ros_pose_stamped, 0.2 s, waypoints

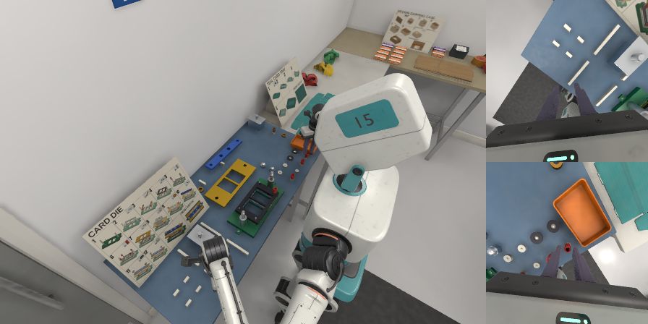R 288 -415 938, -1 0 -100, -70 -71 0, 29. L 311 385 1001, 0 0 -100, 70 -71 0, 38. Base. Camera 126 569 1896, 33 -57 -75, -86 -51 2
right_pose: {position: {x: 0.2884, y: -0.4153, z: 0.9378}, orientation: {x: 0.925, y: -0.381, z: -0.003, w: 0.000}}
right_gripper: {position: 0.0288}
left_pose: {position: {x: 0.3112, y: 0.3850, z: 1.0011}, orientation: {x: -0.926, y: -0.379, z: -0.002, w: 0.000}}
left_gripper: {position: 0.0375}
base: {forward: 0.0000, left: 0.0000, turn_left: 0.000}

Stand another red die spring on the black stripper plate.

right_pose: {position: {x: 0.2881, y: -0.4175, z: 0.9148}, orientation: {x: 0.925, y: -0.380, z: -0.002, w: 0.000}}
left_pose: {position: {x: 0.3111, y: 0.3847, z: 1.0010}, orientation: {x: -0.925, y: -0.379, z: -0.002, w: 0.000}}
